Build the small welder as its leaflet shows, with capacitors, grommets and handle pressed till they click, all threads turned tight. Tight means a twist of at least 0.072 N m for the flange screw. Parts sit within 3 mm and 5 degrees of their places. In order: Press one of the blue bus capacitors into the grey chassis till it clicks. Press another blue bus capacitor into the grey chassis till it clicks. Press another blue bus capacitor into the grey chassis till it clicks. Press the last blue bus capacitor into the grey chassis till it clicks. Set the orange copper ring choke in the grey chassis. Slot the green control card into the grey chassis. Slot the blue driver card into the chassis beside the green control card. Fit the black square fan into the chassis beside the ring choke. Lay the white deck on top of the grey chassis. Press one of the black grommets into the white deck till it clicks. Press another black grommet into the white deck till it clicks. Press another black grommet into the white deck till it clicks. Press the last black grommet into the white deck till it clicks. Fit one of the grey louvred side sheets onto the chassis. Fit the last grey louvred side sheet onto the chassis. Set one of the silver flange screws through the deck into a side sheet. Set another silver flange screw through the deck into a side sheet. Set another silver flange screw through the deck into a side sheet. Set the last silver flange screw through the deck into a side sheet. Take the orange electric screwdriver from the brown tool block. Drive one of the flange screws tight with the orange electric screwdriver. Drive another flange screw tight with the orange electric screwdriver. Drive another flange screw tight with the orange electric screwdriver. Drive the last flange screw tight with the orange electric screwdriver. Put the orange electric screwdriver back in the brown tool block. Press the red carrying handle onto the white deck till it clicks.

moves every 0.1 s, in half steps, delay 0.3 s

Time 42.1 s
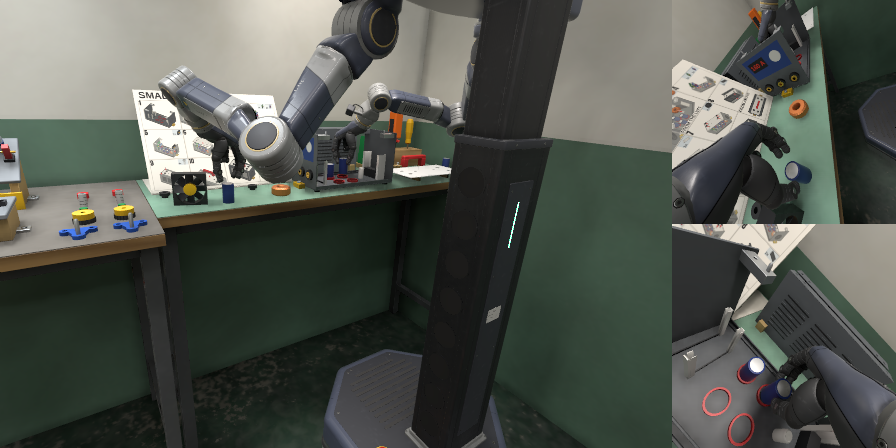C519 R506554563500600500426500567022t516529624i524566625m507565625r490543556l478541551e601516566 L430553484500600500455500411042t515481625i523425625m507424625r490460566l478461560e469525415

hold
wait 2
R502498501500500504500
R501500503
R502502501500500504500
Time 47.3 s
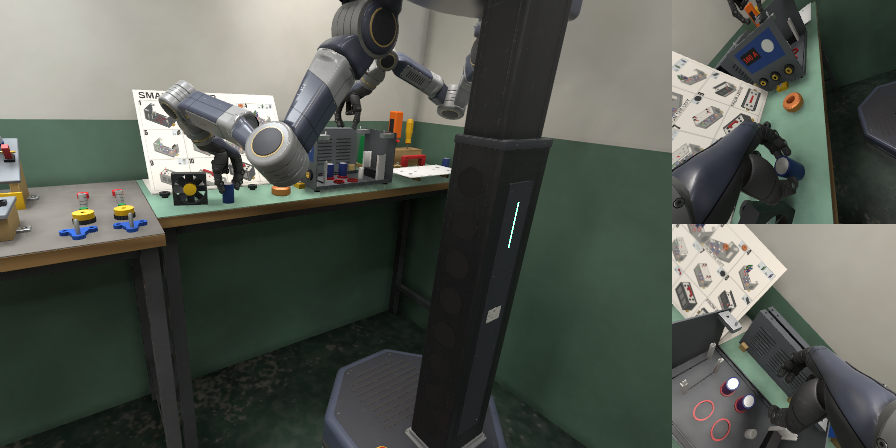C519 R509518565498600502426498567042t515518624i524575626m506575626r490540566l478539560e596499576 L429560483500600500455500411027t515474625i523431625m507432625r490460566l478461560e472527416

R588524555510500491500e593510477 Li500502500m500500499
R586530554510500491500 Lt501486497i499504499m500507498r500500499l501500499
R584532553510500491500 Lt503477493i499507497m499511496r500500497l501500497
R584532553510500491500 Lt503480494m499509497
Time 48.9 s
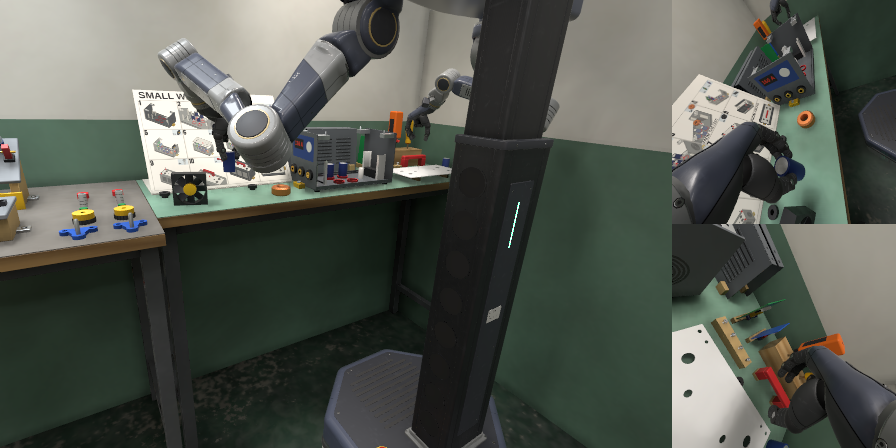C519 R583537614524593528426499567042t515518624i524575626m506575626r490540566l478539560e653507540 L432535486499600500453500412021t516470624i524436625m506433625r490459557l479460552e461518415

R584532553510500491500 L576464558500516500500e466480532
R581530552509500493500 L576464558500516500500e463482543
R569530543509500495500 L573464559503514499500e462480552
R554530532507500494500 L573464559503514499500e464478559
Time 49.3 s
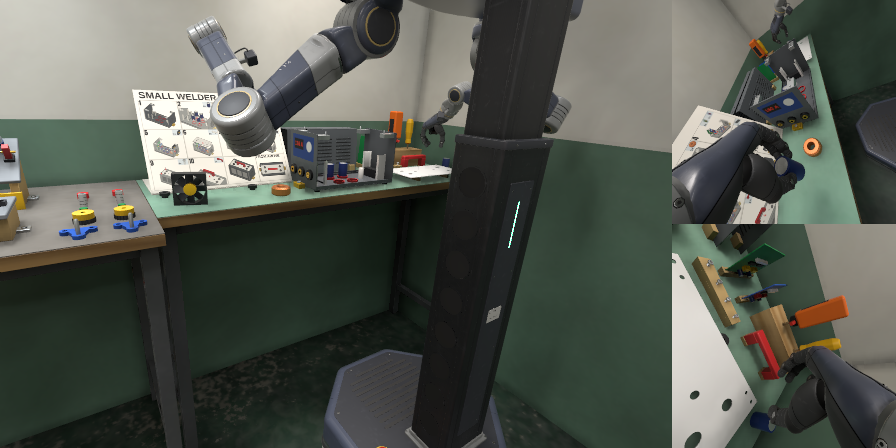C519 R602544627531589534426500567042t515518624i524575626m506575626r490540566l478539560e657507534 L448525498500600499444499417021t516470624i524436625m505433625r490458556l478458551e454513420

R530526516 L576464558500516500500e462474567
R509520504503500499500 L574464558500516500500e465470576
R501510498 L574464558501514498500e470468581
L574464558503514499500e475464583
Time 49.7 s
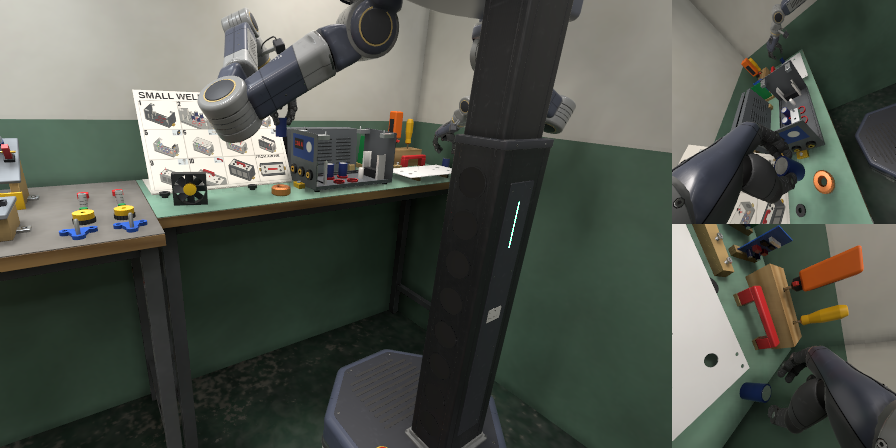C519 R616551636535585539426500567042t515518624i524575626m506575626r490540566l478539560e657507533 L464517512500600500434500425021t516470624i524436625m505433625r490457556l478458551e445507433

L574466558502516501500e481462589
L576470558500516500500e489462592
L576484558501514498500
L574504558503514499500e517498587
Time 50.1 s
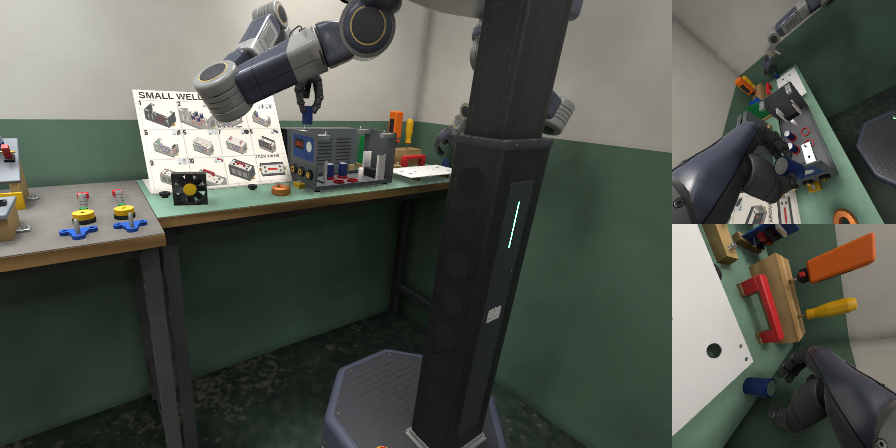C519 R616553636535585539426500567042t515518624i524575626m506575626r490540566l478539560e657508533 L481509525499600500426499433021t516470624i524436625m505433625r490457556l478458551e439499452

L562538549503512499500t502469487e526524564
L546568536500510500500
L527588519500506500500
L510596506
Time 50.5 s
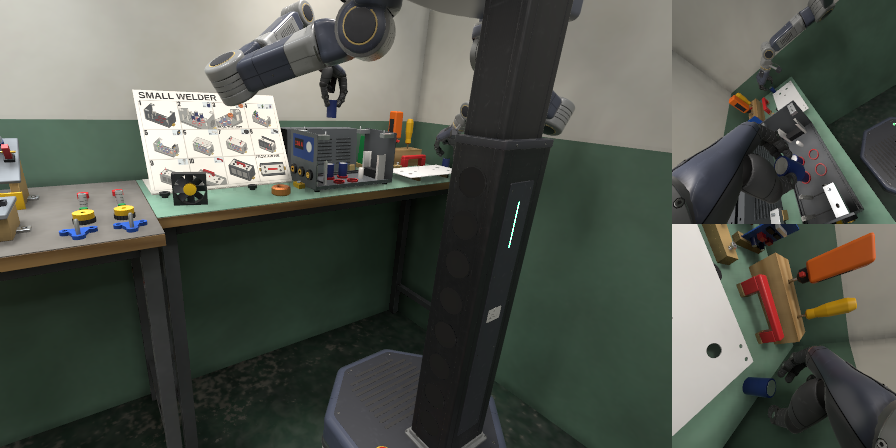C519 R616553636535585539426500567042t515518624i524575626m506575626r490540566l478539560e657508533 L498508539500600500419500442021t516470624i524436625m505433625r490457556l478458551e442497470

L503600499e520556467
L500600496e520550465
L500592496e522546468
L499582497e521538474
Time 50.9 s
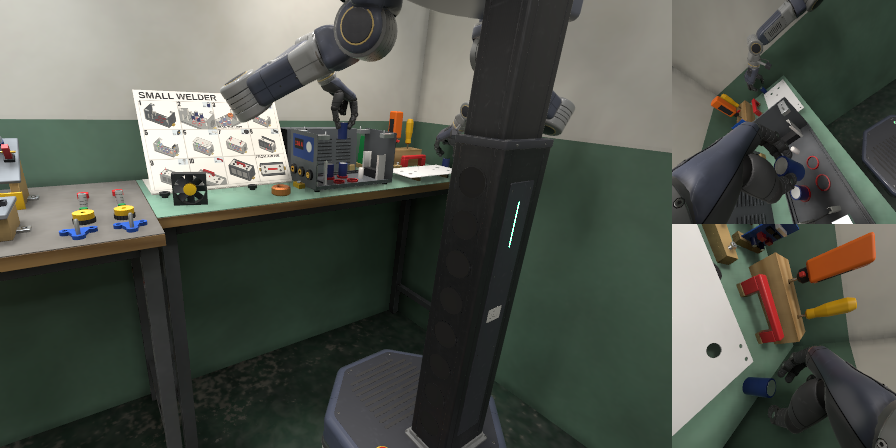C519 R616553636535585539426500567042t515518624i524575626m506575626r490540566l478539560e657508533 L503528543500600499416499445021t515470624i524436625m505433625r490457556l478458551e447509468

L499562497
L499542497
L501526498
L499516497
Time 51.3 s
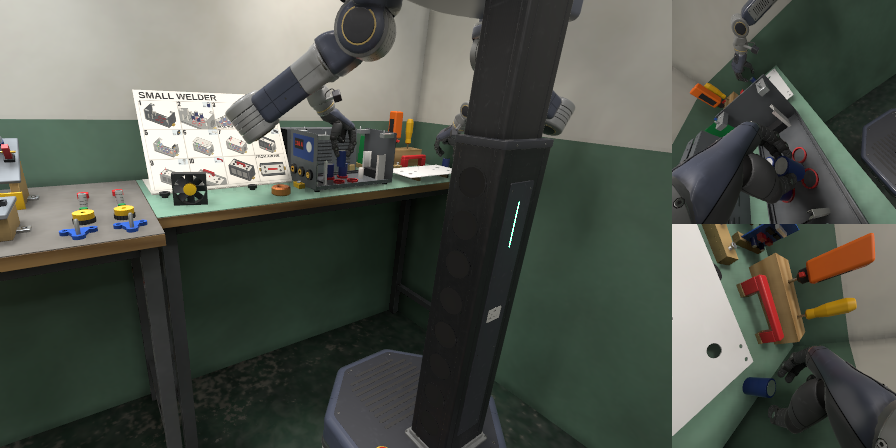C519 R616553636535585539426500567042t515518624i524575626m506575626r490540566l478539560e657508533 L503549543500600499417500445021t515470624i524436625m505433625r490457556l478458551e452517462

L499508497
hold
L500500496
hold
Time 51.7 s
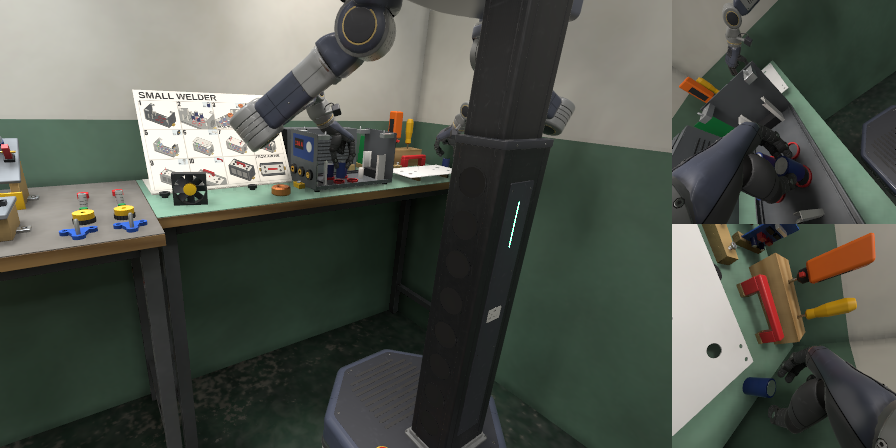C519 R616553636535585539426500567042t515518624i524575626m506575626r490540566l478539560e657508533 L503554543500600500417500445021t515470624i524436625m505433625r490457556l478458551e453519461

Lt502470487m500518492
hold
hold
Lt501473489i498514495m500516493
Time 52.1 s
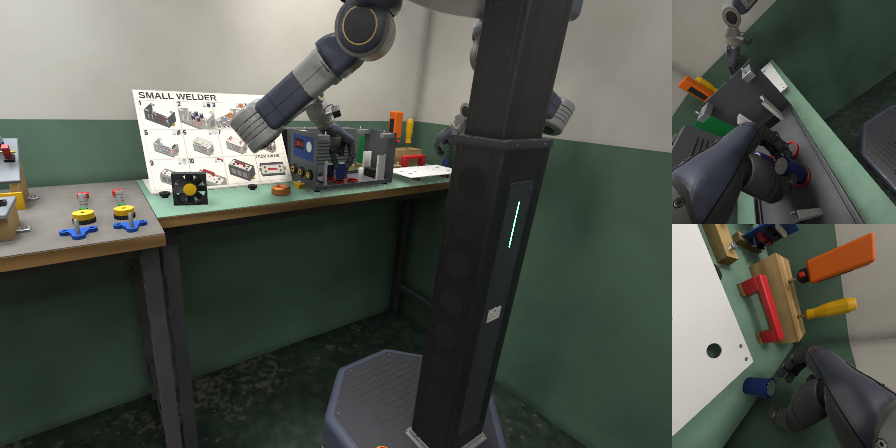C519 R616553636535585539426500567042t515518624i524575626m506575626r490540566l478539560e657508533 L503554543500600500417500445021t515470624i524436625m506433625r490457556l478458551e453520461

Lt500479493i498510497m500513495r499499499
L499498497
R497498497 Lt501478493
hold
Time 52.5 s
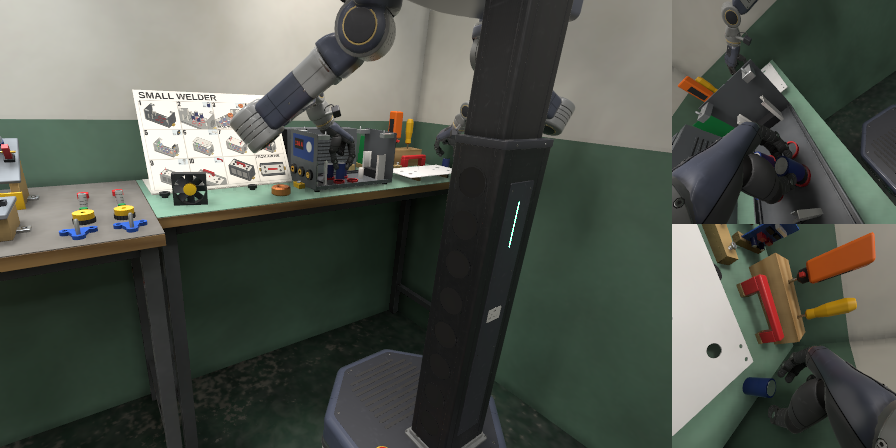C519 R616553636535585539426500567042t515518624i524575626m506575626r490540566l478539560e657508533 L503554543500600500417500445021t515470624i524436625m506433625r490457556l478458551e453520461

hold
hold
L496500494504502500500
L493500491506502500500t503477492
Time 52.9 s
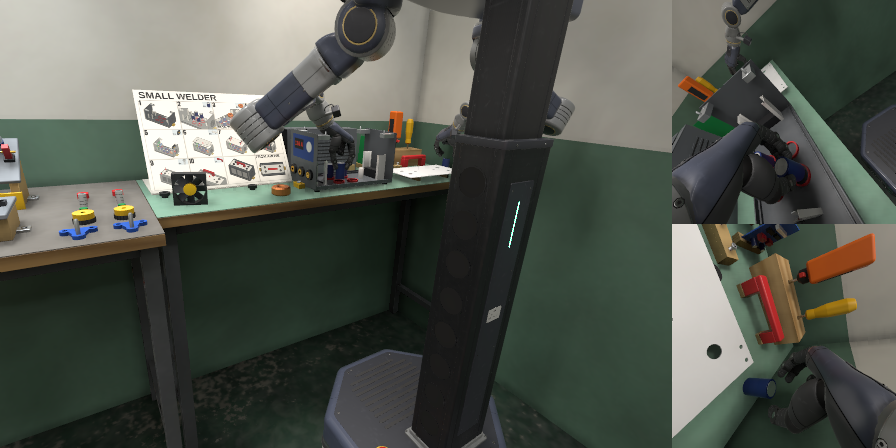C519 R616553636535585539426500567042t515518624i524575626m506575626r490540566l478539560e657508533 L503554543500600500417500445021t513471624i523436625m507433625r490457555l478458551e453520461

L497502492504500500500
L500506496
L499506497
R501498498 L499506497
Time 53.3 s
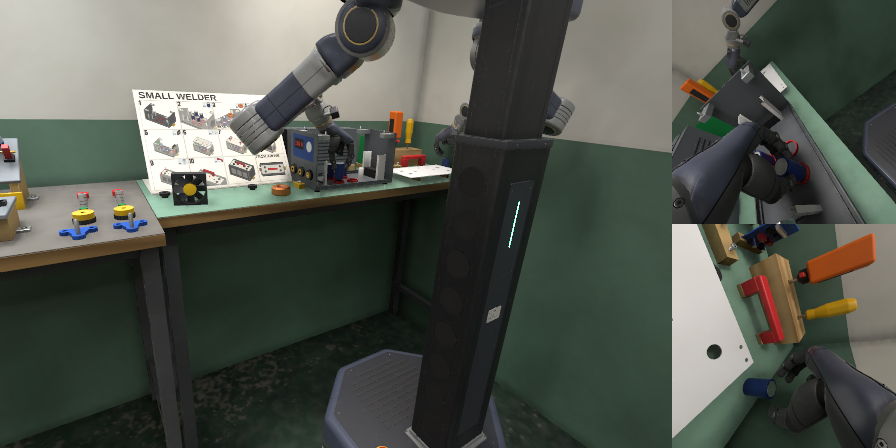C519 R616553636535585539426500567042t515518624i524575626m506575626r490540566l478539560e657508533 L502554542500600503416501445021t514471624i523436625m507433625r490457555l478458551e454521459

L501506498
L499506497t503476492i499510497m499514494
L498510499t504476492
L496514499t504473490i499512496m499515494
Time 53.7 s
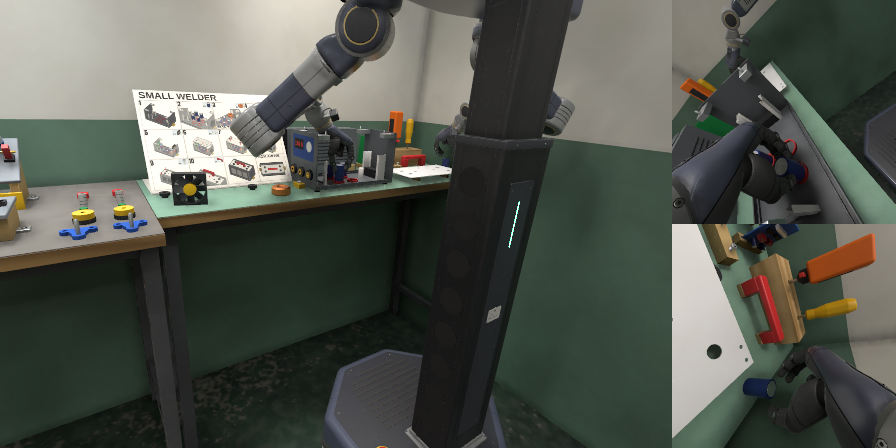C519 R616553636535585539426500567042t515518624i524575626m506575626r490540566l478539560e657508533 L502556542500600503416502445021t514471624i523436625m507433625r490457555l478458551e454521458

L496516499t504469488i498513495m500516493
L498518499t504468487i498514495m500517493
L497522501499500502500
L497526501t504467486m499515495
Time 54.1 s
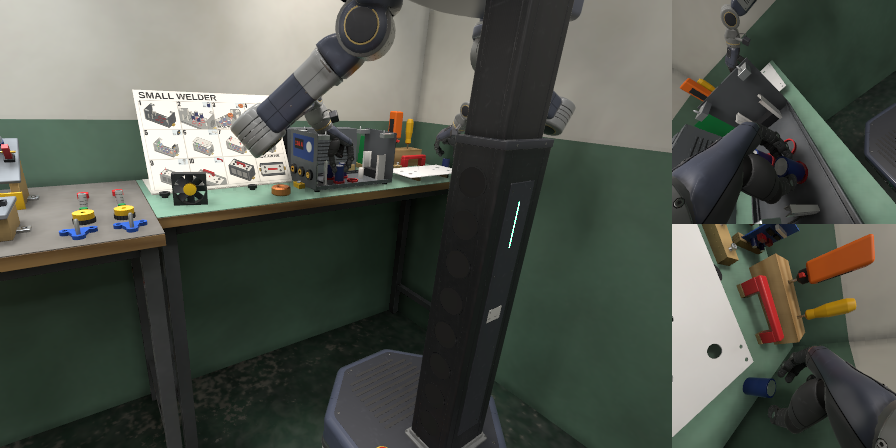C519 R616553636535585539426500567042t515518624i524575626m506575626r490540566l478539560e657508533 L502556542500600503416502445021t515471624i524437624m507434624r490457555l478458551e455522458

L498528499
L496532499
L496534499
L496534499
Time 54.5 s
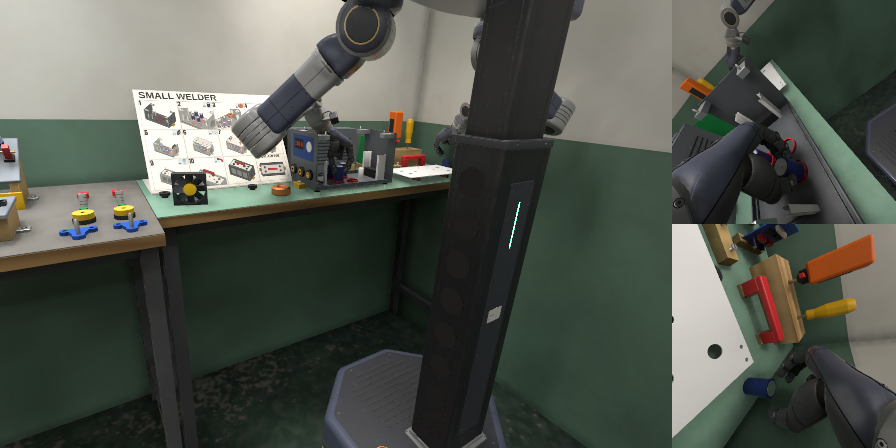C519 R616553636535585540426500567042t515518624i524575626m506575626r490540566l478539560e657508533 L502557542500600504416502445020t515471624i524437624m507434624r490457555l478458551e455522458

L496528500
hold
hold
hold
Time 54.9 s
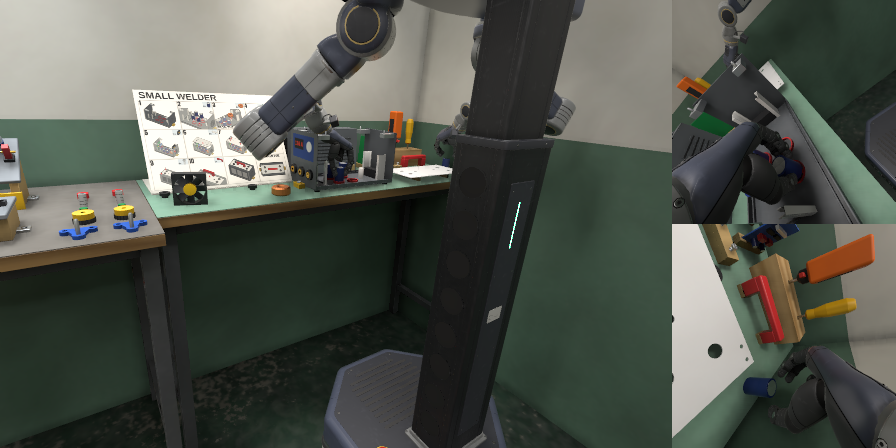C519 R616553636535585540426500567042t515518624i524575626m506575626r490540566l478539560e657508533 L502559542500600504416502446020t516471624i524437624m507434624r490457555l478458551e456523457

L496514499
L497504497t502475491i498510497m499512496
L497504497t500491498i499504499m500504499
Lt500501500i500499500m500500499
Lt500502500i500498500m500498500
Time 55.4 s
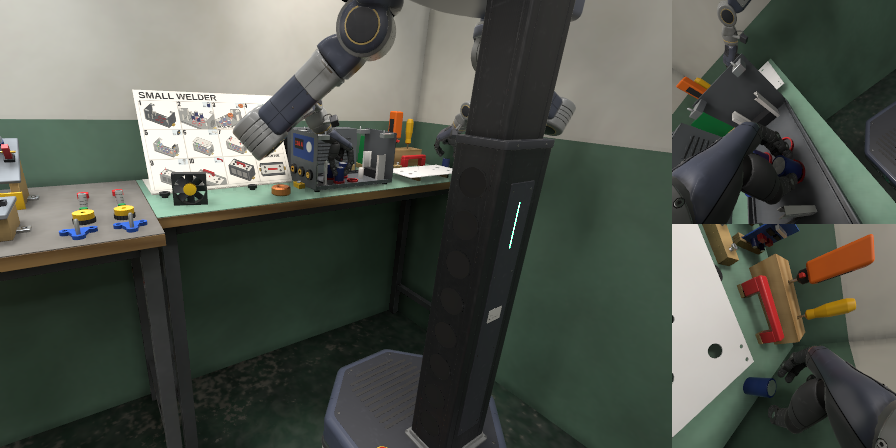C519 R616553636535585539426500567042t515518624i524575626m506575626r490540566l478539560e657508533 L502559542500600503416502446020t516471624i524437624m507433624r490457555l478458551e456523457

Lt500503500i500497500m500497500
Lt500504500i500497500m500497500
Lt499505500i500495500m500496500r500502504l500501504
Li499494500l500501503
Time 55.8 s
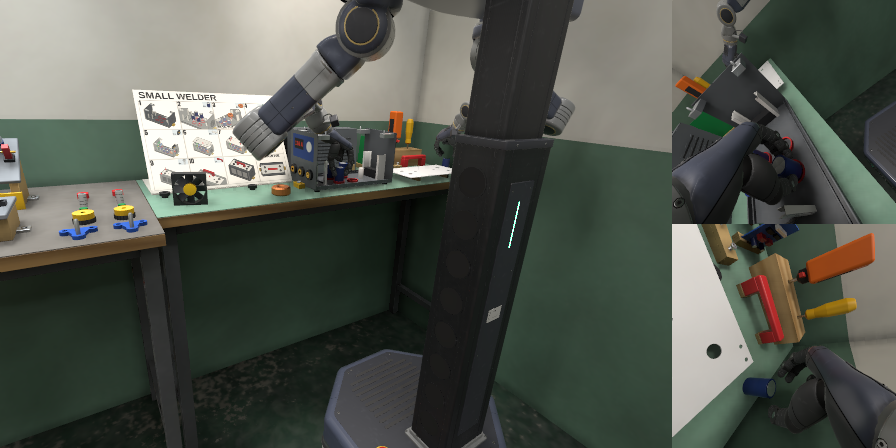C519 R616553636535585539426500567042t515518624i524575626m506575626r490540566l478539560e657508533 L502560542500600503416501445027t516474624i524434625m507430624r490457555l478458551e456523457

Li499496501m499499501r500502507l501502506
Lm499501501l500501503
Lr500500502
Lm500501500r500500502l500500502
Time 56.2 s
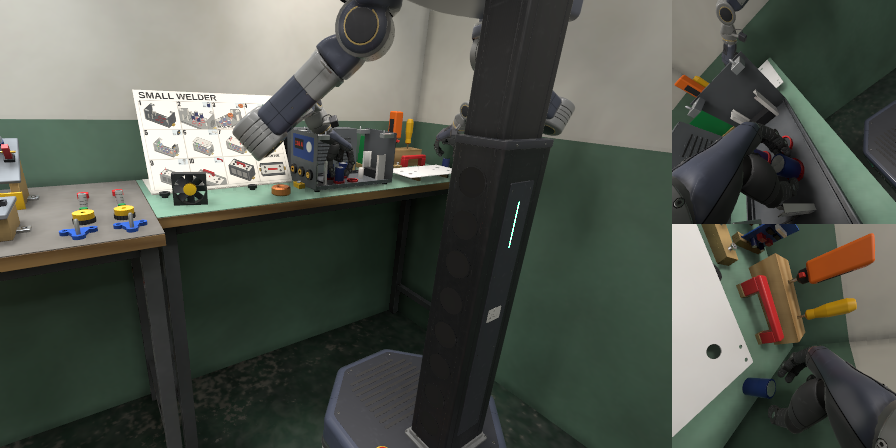C519 R616553636535585539426500567042t515518624i524575626m506575626r490540566l478539560e657508533 L502560542500600503416501445035t516478624i524428625m507427625r490459560l478460554e456523457

Lr500500502
R499500497 L499496497
R499514497 L501476498r500500502l501500502e489486506
R499528497 L501450498500498500500t500505500i500496500m500495500e480478512
R499530497 L499424497500488500500t500513500i500487500m500487500e478474513
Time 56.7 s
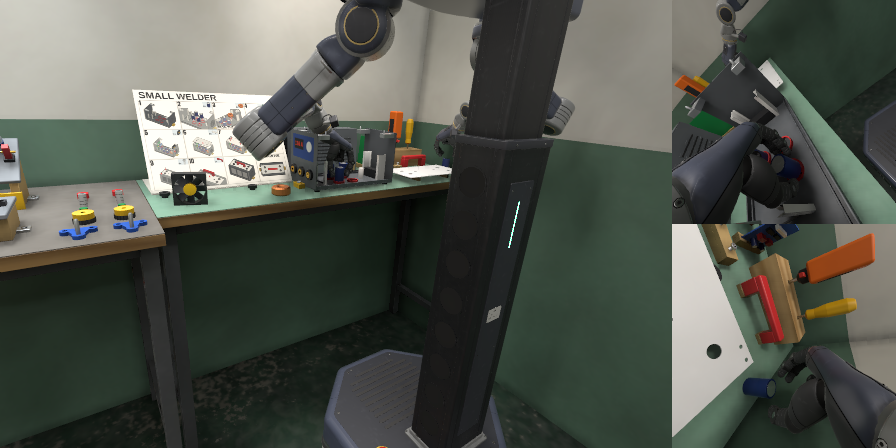C519 R616554636535585539426500567042t515518624i524575626m506575626r490540566l478539560e657508533 L502559542500600503416501445035t515478624i523428626m506428625r490459564l478460558e456523457

R501524498t500504500i500495500m500495500 L499404497501478498500t500515500i500485500m500485500r500501501e477470514
R501512498t500505500i500494500 L500394496500472500500e475464520
Rt500505500i500494500m500494500 L498394495500468500500e476458523
Rt500504500i500494500m500494500 L489404489499466497500e477460514
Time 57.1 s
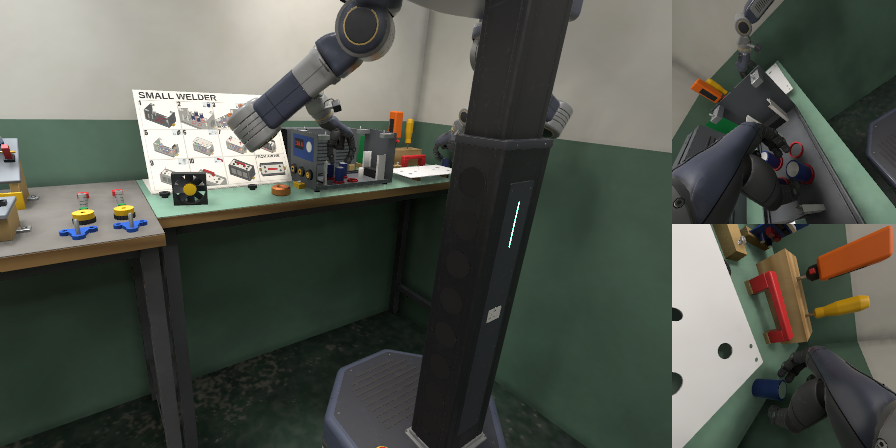C519 R616560636535585539426500567041t515519624i524575626m506574626r490540566l478539560e655511532 L502544542500600503421502438056t515488624i523417626m506417625r490459566l479461559e451517460

Rt500504500i500494500m500494500 L478418480499464497500e478464502
Rt500504500i500496500m500494500 L463438470500462500500
Rt500499500i500500499m500494500 L451458461500462500500
Rt500499500m500494500 L441478453498462499500
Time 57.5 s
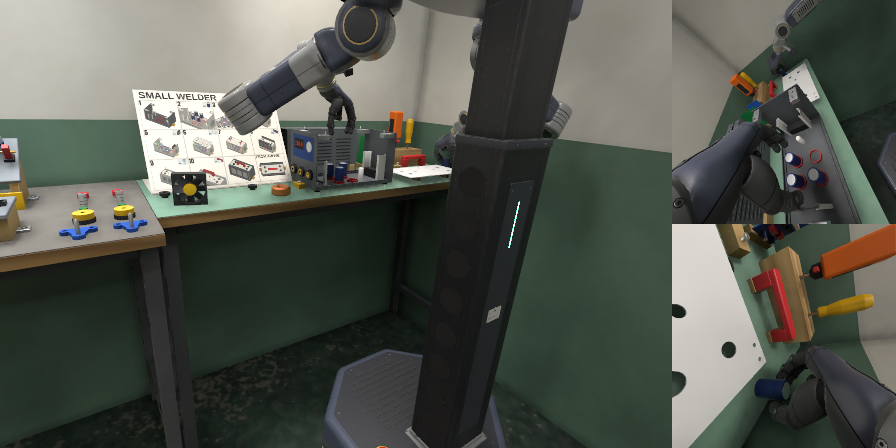C519 R616560636535585539426500567027t515524625i524567626m506566626r490540566l478539560e655511532 L498521539499600503443502418066t515494624i523412626m506413625r490460566l479461559e446509462

Rt500503499i500497499m500499499 L434490445498464499500
Rt501512498i499494499m500498498r500500499l501500499 L431496442498464499500
Rt501515497i499492499m500497498r500500497l501500497 L429500441500464500500e513512419
Rt501512497i499494499 L430504444500464500500e519512421
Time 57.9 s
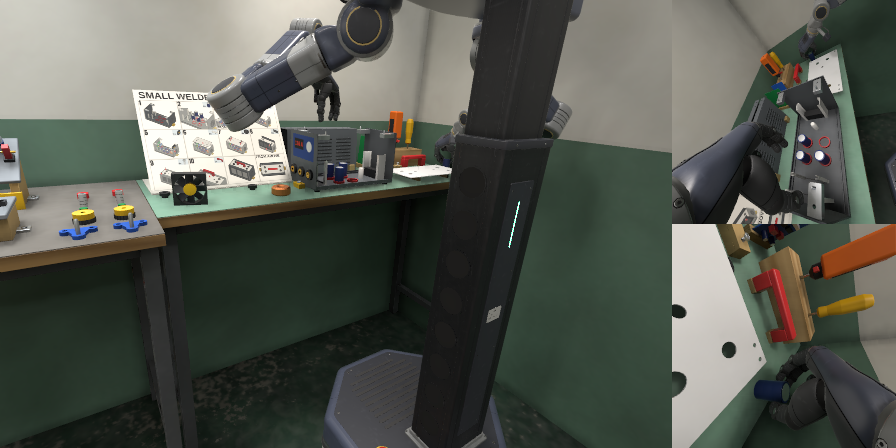C519 R616560636535585539426500567025t515524624i524566625m506562626r490540566l478539560e655511532 L485516529499600502469502405066t515494624i523412626m506413625r490460566l479461559e444509450

Rt501512497i499492498m500495498r500500497 L434508445498464499500
Rt502514497i499491498m500494498r500500497l501501497 L440518450498464499500
R501496498 L448532458498462499500
R501484498r500500497 L458550466498462499500
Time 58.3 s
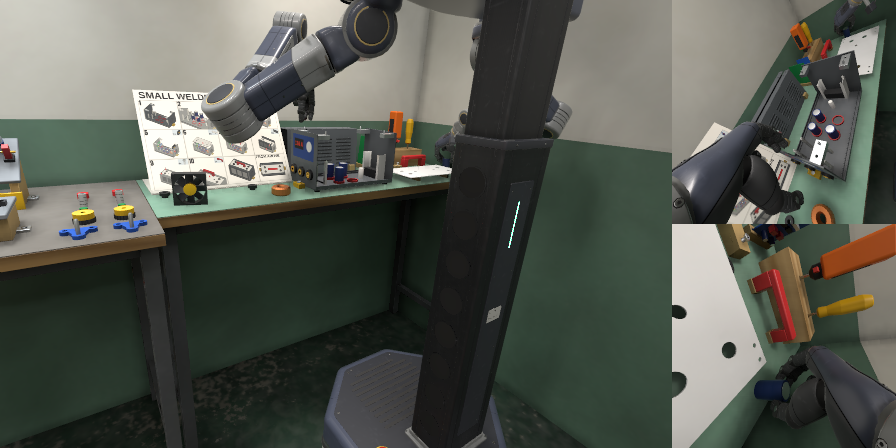C519 R616560636535585539426500567023t515527624i524566626m506562625r490540563l479539557e655511532 L471517518500600502493501400066t515494624i523412626m506413625r490460566l479461559e449513433

R498470495500502500500r500501497l500500498 L467564474499464502500
R483458483500508500500 L481582484499464502500e578552467
R466456467500516500500r500501497l500500498 L489596489498464499500e590554474
R444470445500526500500 L497602492500466500500e599550479
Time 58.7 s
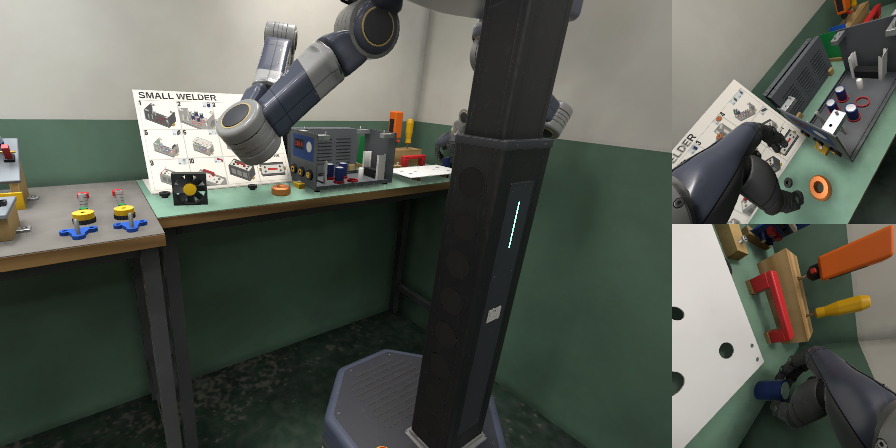C519 R615556635536585539427500568022t515527624i524565626m507562625r490541559l479540554e656510532 L461530510500600501525501403066t515494624i523412626m506413625r490460566l479461559e461522422

R428484432500534500500t502516496i498490497m499494497r500501498l500501498 L499602497499468502500e575528474
R423488428501538498500t502518495i498489497m499493497 L500590500499474502500e528496468
R424488426501538498500t503520494i498488496m499492496r499501499l500501499 L501576498500482500500e496480466
R424490426500536500500m500493497r499502499l500501499e442536533 L501552496500490500500e488480476
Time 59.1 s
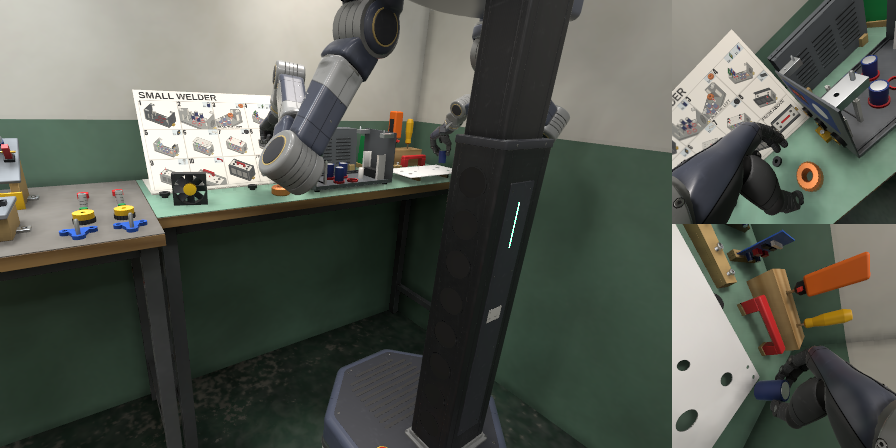C519 R604550625542585532440500580022t515527624i524565626m507562625r490541557l479540552e651517531 L460550510500600500547500412066t515494624i523412626m506413625r490460566l479461559e481532416

R431492431498534499500e439528538 L501530496e488486487
R453502451498524499500e453520526 L501512498e491492494
R476510473500512500500
R491510490
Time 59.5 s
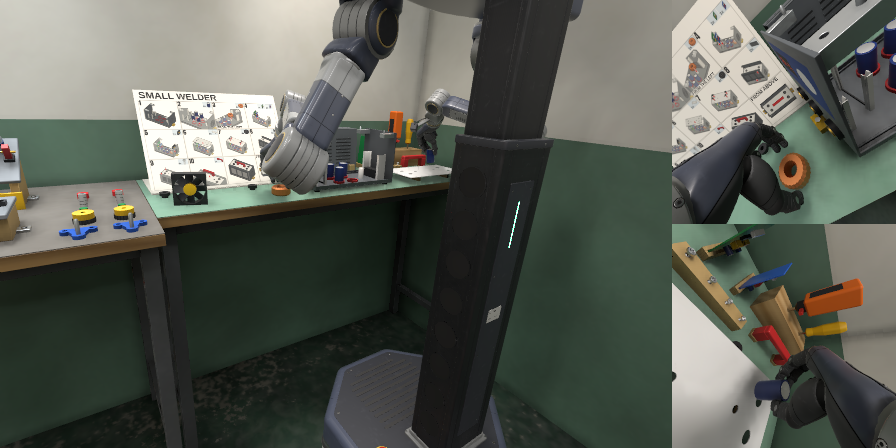C519 R589548609549585520464500593021t515527624i524565626m506561625r490543556l478541551e638526537 L460562510500600500555500416066t515494624i523412626m506413625r490460566l479461559e479528411

R499508497498502499500
R501504498
hold
hold
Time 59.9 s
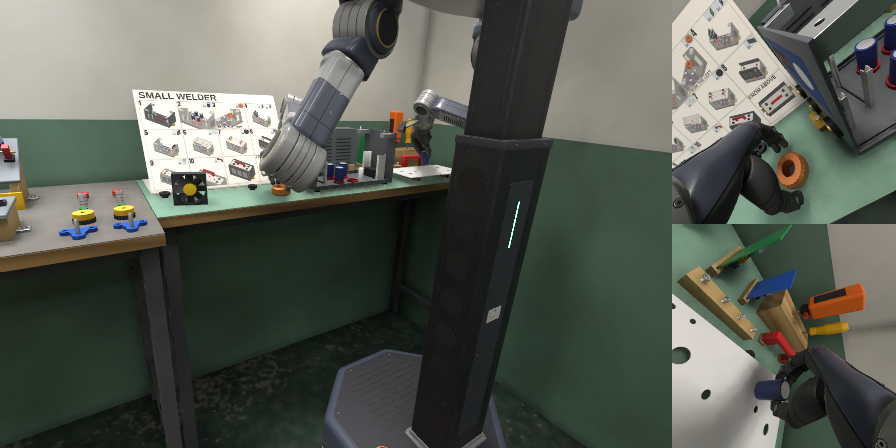C519 R586550606550585516469500595021t515527624i524565626m506561625r490543555l478541551e635528538 L460563510500600500554500416066t515494624i523412626m506413625r490460566l479461559e479528410

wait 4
R503498499
hold
hold
hold
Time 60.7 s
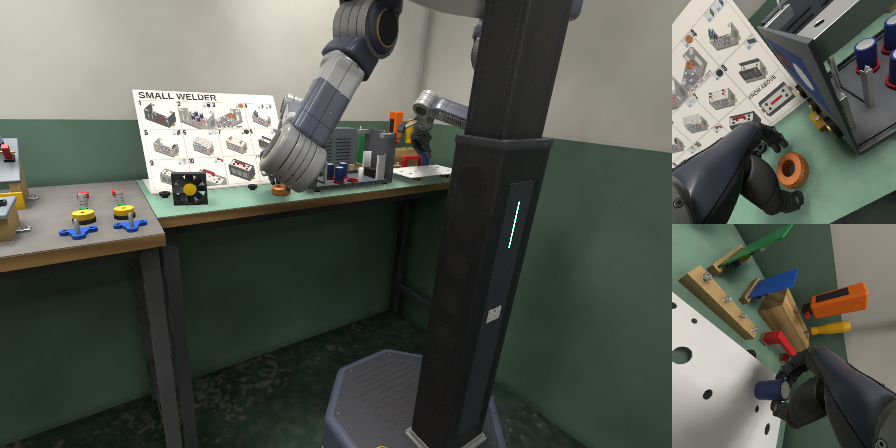C519 R586550606550585516469500595021t515527624i524565626m506561625r490543555l478541551e635528538 L460563510500600500554500416066t515494624i523412626m506413625r490460566l479461559e479528410

R503504499500500511500
R504508500500500522500i498487496m500494498
R504510500500500517500
R503508499501500509500
R501508498
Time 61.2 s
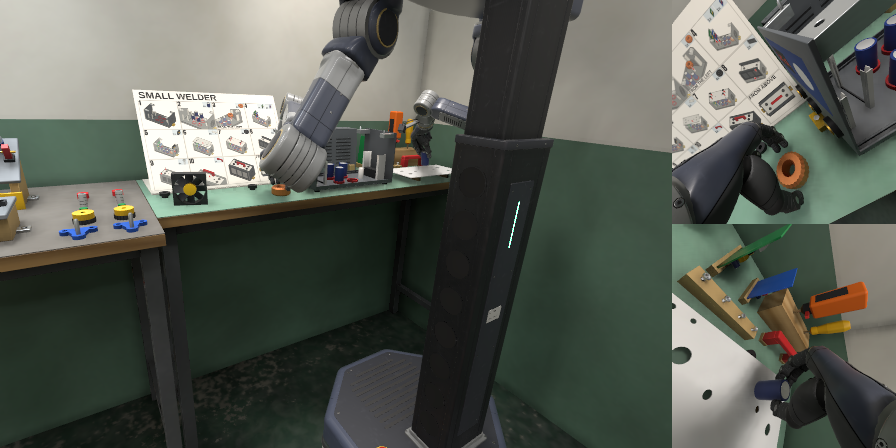C519 R586551606545588516470499595021t515527624i524565626m506561625r490543555l478541551e636529534 L460563510500600500554500416066t515494624i523412626m506413625r490460566l479461559e479528410

R501508498 L501500498
hold
hold
hold
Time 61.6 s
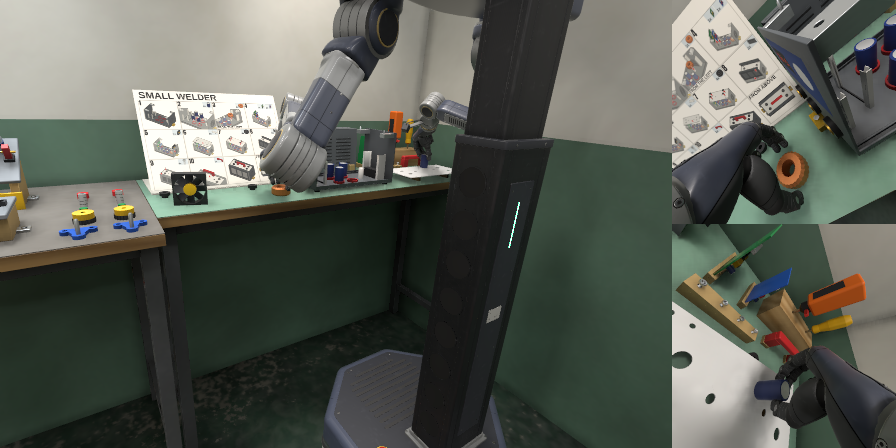C519 R586554606540590516470497595021t515527624i525565626m507561625r490543555l478541551e636530531 L460563510500600500554500416066t515494624i523412626m506413625r490460566l479461559e479528410

Rt501510498i499493498m500497499
Rt500501500i500499500m500499500
Rt500498500i500502500m500501500
Rt500498500i500503500m500503500
Rt500497500i500504500m500504500
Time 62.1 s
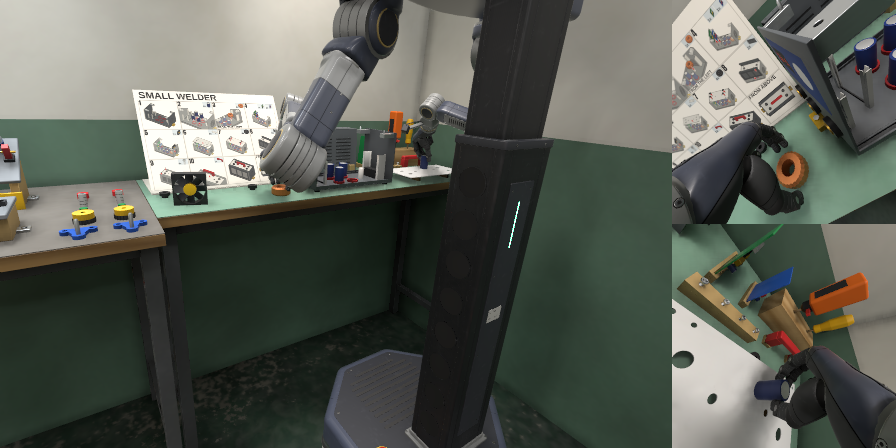C519 R586554606540590516470497595023t515526625i525566626m507562625r490543555l478541551e636530531 L460563509500600500554500416066t515494624i523412626m506413625r490460566l479461559e479528410

Rt500493500i500507500m500511500r500499502l500499501
Rt500493500i499507500m500511500r501496504l501498505
Rt500496500r500499505l500499504
Rr500499503l501498504
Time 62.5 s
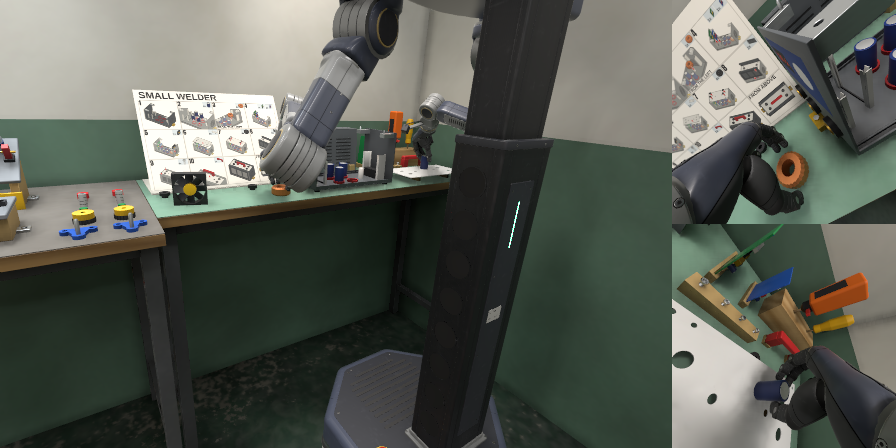C519 R586554606540590516470497595032t515522625i525570626m507567625r490543556l478541551e636530531 L460563509500600500554500416066t515494624i523412626m506413625r490460566l479461559e479528410

Rr500501505l501499505
hold
Rl500501503
Rr500500502l500500501
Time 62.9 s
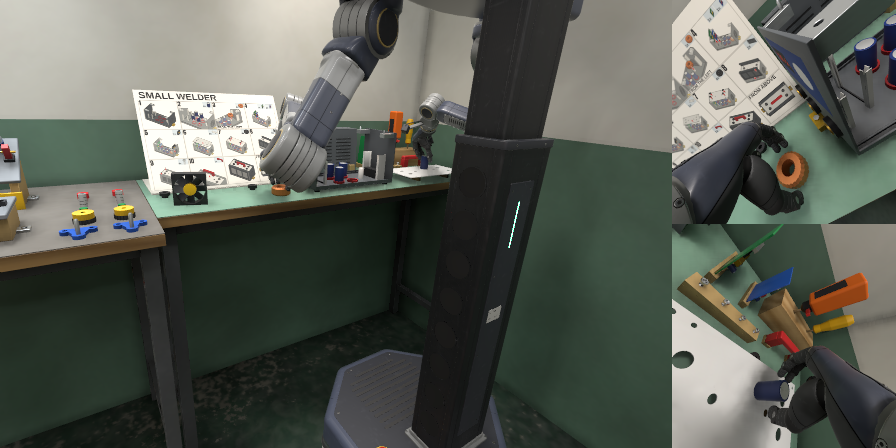C519 R586554606540590516470497595042t515518625i524575626m507575625r490541562l479539557e636530531 L460563509500600500554500416066t515494624i523412626m506413625r490460566l479461559e479528410

hold
Rr500499501
Rr500499501
hold
R503498499498500506500
R504494500493498517500
R504490500490498526500
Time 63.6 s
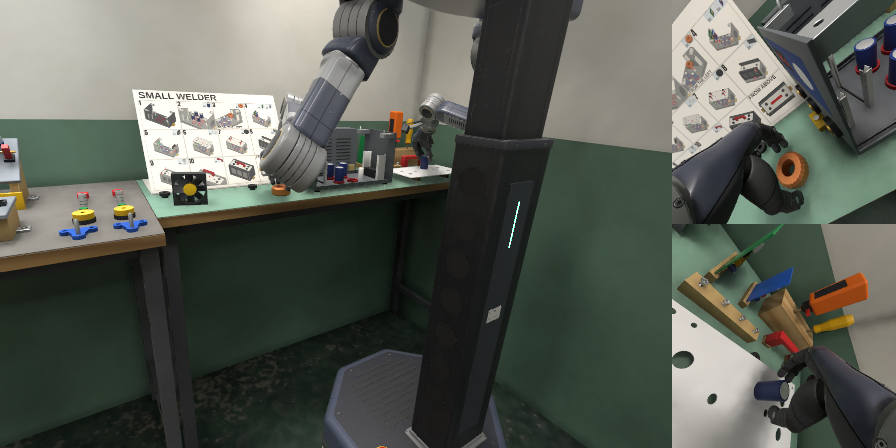C519 R586554606540590516470497595042t515518625i524575626m507575625r490540566l479539559e636530531 L460563509500600500554500416066t515494624i523412626m506413625r490460566l479461559e479528410

R504490500489500528500
R504492500489500528500
R504492500489500528500e511498489
R504492500490500526500
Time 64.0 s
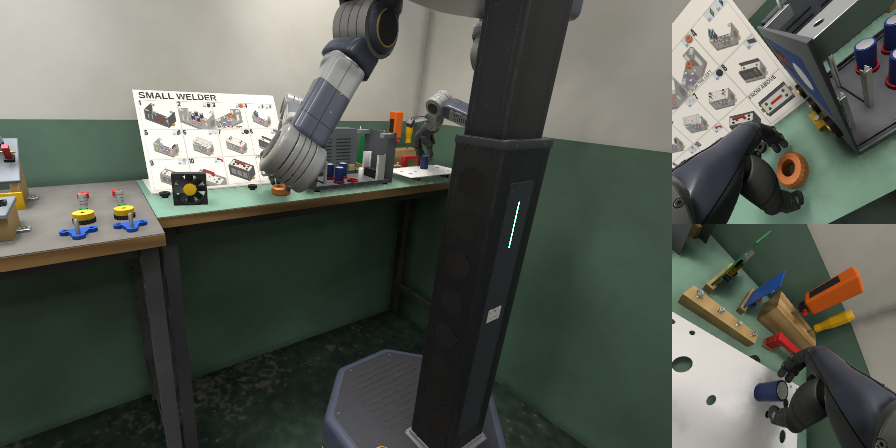C519 R586553606524596510469498595042t515518625i524575626m507575625r490540566l479539559e637530528 L460563509500600500554500416066t515494624i523412626m506413625r490460566l479461559e479528410

R504492500491500522500
R504494500493500517500
R503496499496500511500
R501498498498500506500
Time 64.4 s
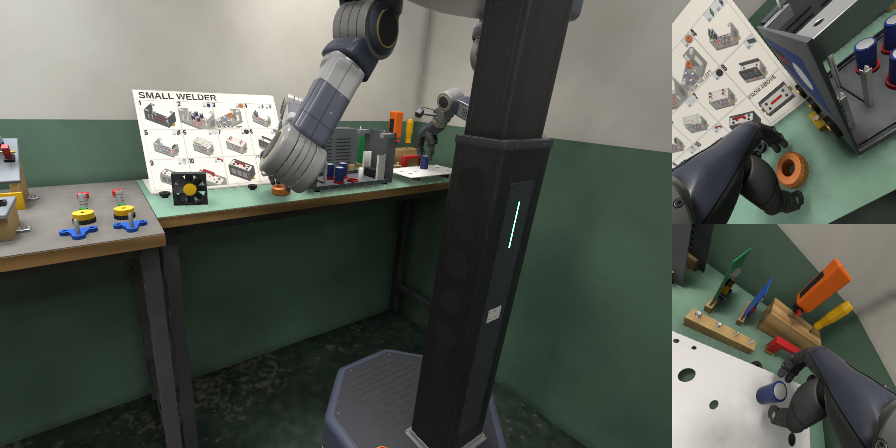C519 R586551606504600501469500595042t515518625i524575626m507575625r490540566l479539559e639530526 L460563509500600500554500416066t515494624i523412626m506413625r490460566l479461559e479528410

R501498498
hold
hold
hold
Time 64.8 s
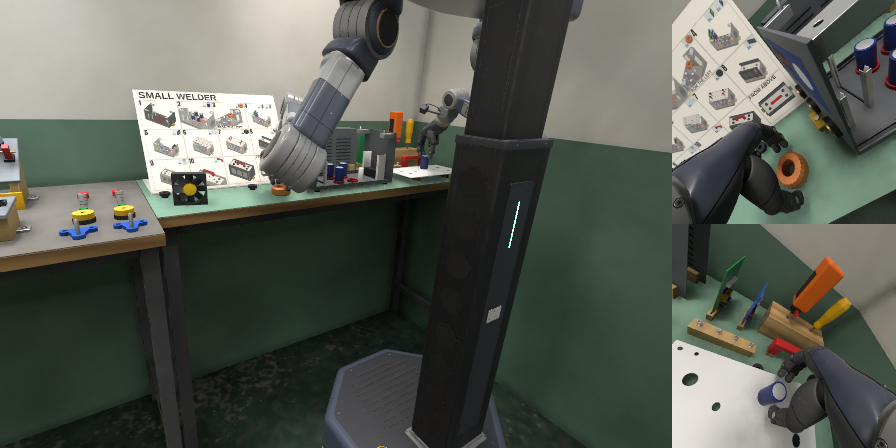C519 R586551606500600500469500595042t515518625i524575626m507575625r490540566l479539559e639530525 L460563509500600500554500416066t515494624i523412626m506413625r490460566l479461559e479528410

hold
R501510496
R500520496t500505500i500495500m499495500
R500516496t500506500i500494500
Rt500506500i500494500m500495500
Rt500505500i500494500m500495500
Rt500505500i500494500m500495500
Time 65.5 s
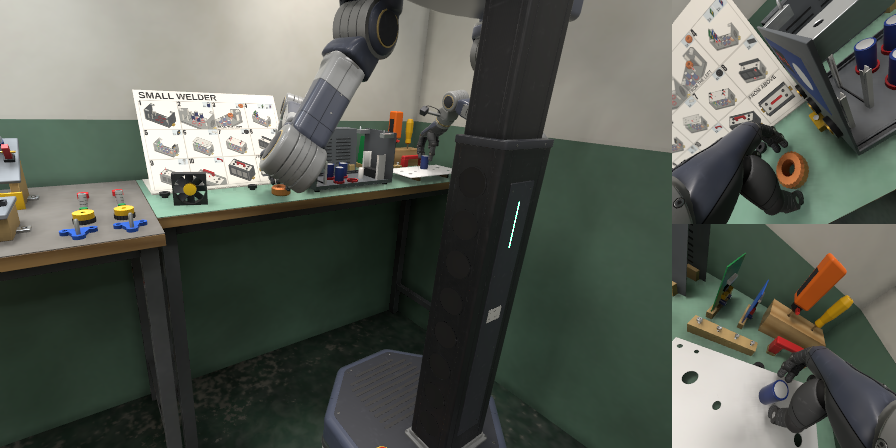C519 R586554606500600500469500595038t515520625i524573626m506573625r490540566l479539559e638532523 L460563509500600500554500416066t515494624i523412626m506413625r490460566l479461559e479528410

Rt500505500i500494500m500495500
Rt500501500i500499500m500495500
Rm500495499
Rt501508498i499494499m500497499
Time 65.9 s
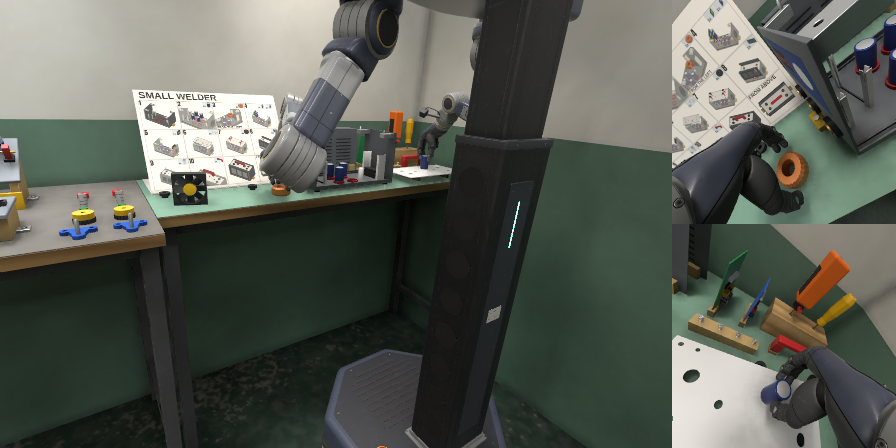C519 R586554606500600500469500595026t515526625i524567626m506567625r490540566l479539559e638532523 L460563509500600500554500416066t515494624i523412626m506413625r490460566l479461559e479528410

Rt502521494i498488497m500493497r500500498l500501498
Rt503528490i498485495m500490495r500500497l501500497
Rt503527491l501501497
R501496498i498485495m499489495r500500497l501501497
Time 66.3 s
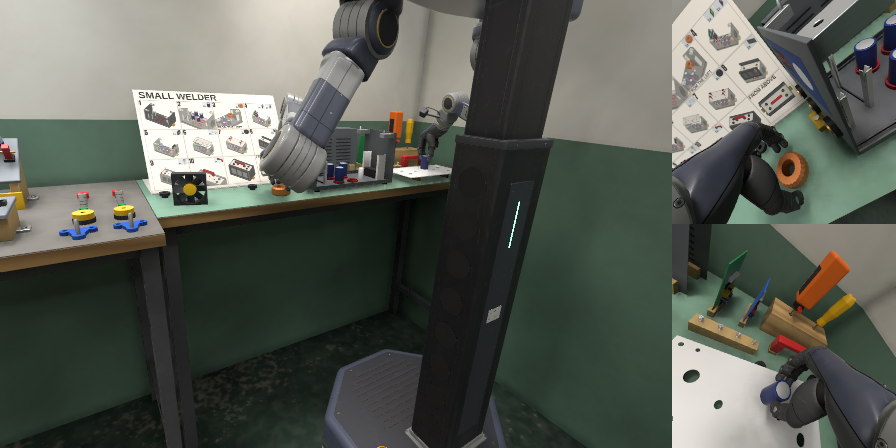C519 R586554606500600500469500595024t515526625i524565626m506564626r490540566l479539559e638532523 L460563509500600500554500416066t515494624i523412626m506413625r490460566l479461559e479528410

R501480498t503526491r500500497
R501460498t503527490i497484495l500500498
R501436498500502500500t503528490m500489495r500500497l500500498
R501416498500504500500m500488495l500500498e523462550
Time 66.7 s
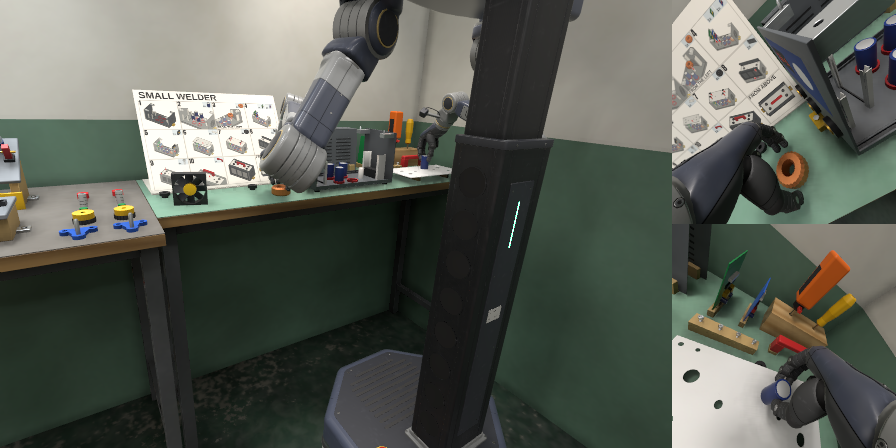C519 R586553606500600500469500595022t514528624i525565626m506563625r490540562l479540556e638531524 L460563509500600500554500416066t515494624i523412626m506413625r490460566l479461559e479528410

R499402497500504500500t504530489i496482494m500487495r500501497l500501498e525450562
R494398493500504500500t505533487i496481493m499486494l500501498e518446568
R478402480500506500500t505534486i496480493m499485493e506448571
R460412467500506500500r499501499l500501499e494450573
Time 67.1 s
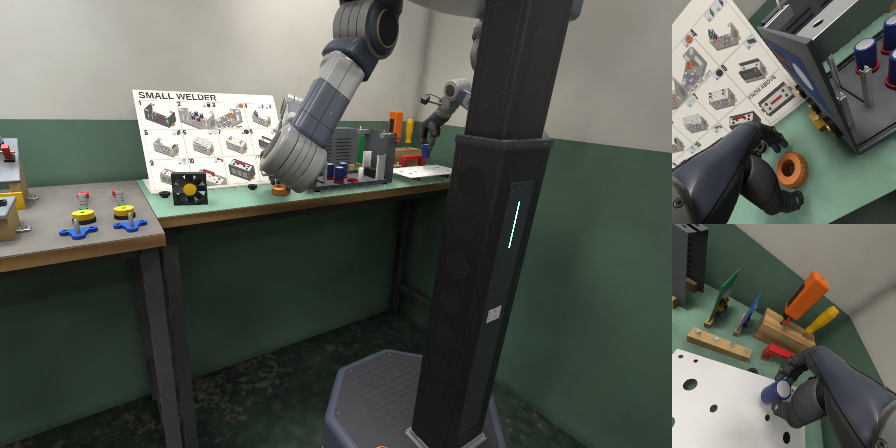C519 R586538606500600500471500596021t514528624i525565626m506563625r490540559l479540553e643523534 L460563510500600500554500416066t515494624i523412626m506413625r490460566l479461559e479528410

R439438452500506500500r499501499e478460571
R425462440500506500500e472458569
R418478435e479438569
R416486434i497479492r500501499e475420572
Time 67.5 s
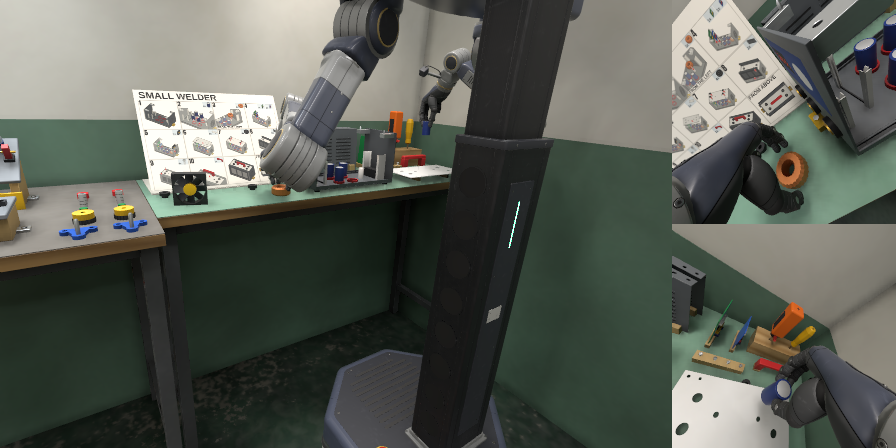C519 R579518601500600501475499597021t514528624i524565626m505563625r490541557l478541551e642513550 L460563510500600500554500416066t515494624i523412626m506413625r490460566l479461559e479528410

R417490432e463412576
R417490432497496501500e445406573
R416488434497490501500e435404565
R416488434499486502500e425402554
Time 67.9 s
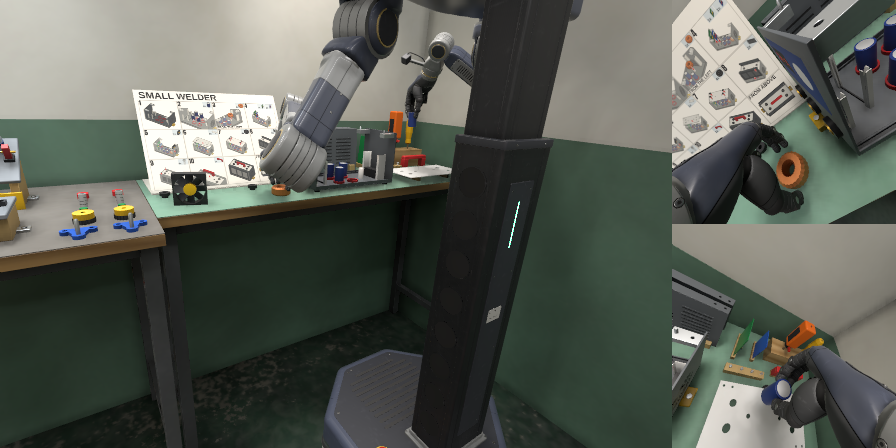C519 R561513587500600501477499597021t514528624i524565626m505563625r490542556l478542551e635496566 L460563510500600500554500416066t515494624i523412626m506413625r490460566l479461559e479528410

R417488432499482502500e416404542
R417488432499478502500e412422532
R418494435500474500500e406454520
R418502435498474499500e400486514
